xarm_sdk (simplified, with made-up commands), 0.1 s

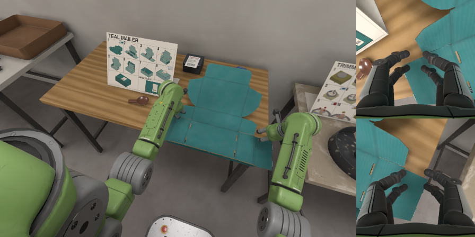R 613 -242 842, 40 5 -91, 40 -91 12, 36, tips 18 -27 146, 18 26 146, -18 26 146, -18 -27 146. L 623 213 839, 40 9 -91, -40 -88 -27, 26, tips 18 22 147, 18 -20 146, -18 -20 146, -18 21 147. Base. Camera 104 23 1510, 57 19 -80, 31 -95 0
right.set_servo_cartesian([613.0, -242.1, 841.7, 172.4, -22.6, 26.7])
right.set_gripper_position(244)
right.move_thumb(18.2, -26.6, 146.4)
right.move_index(18.4, 25.6, 146.1)
right.move_middle(-18.4, 25.9, 146.0)
right.move_ring(-18.4, -26.7, 146.1)
left.set_servo_cartesian([622.9, 213.3, 838.7, -163.6, -18.5, -29.7])
left.set_gripper_position(176)
left.move_thumb(18.4, 21.6, 146.7)
left.move_index(18.4, -20.5, 146.5)
left.move_middle(-18.4, -20.3, 146.3)
left.move_ring(-18.4, 20.5, 146.9)
base.move(0.0, 0.0, 0.0)

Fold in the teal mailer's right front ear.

right.set_servo_cartesian([577.5, -237.5, 850.9, 168.7, -16.5, 51.0])
right.set_gripper_position(268)
right.move_thumb(18.1, -28.4, 146.8)
right.move_index(18.4, 27.5, 147.1)
right.move_middle(-18.4, 27.7, 146.9)
right.move_ring(-18.4, -27.8, 146.5)
left.set_servo_cartesian([607.3, 191.8, 839.9, -162.9, -9.6, -52.4])
left.set_gripper_position(364)
left.move_thumb(18.4, 35.6, 146.7)
left.move_index(18.4, -36.5, 146.5)
left.move_middle(-18.4, -36.3, 146.3)
left.move_ring(-18.4, 35.5, 146.9)
base.move(-0.2, 0.0, 0.0)
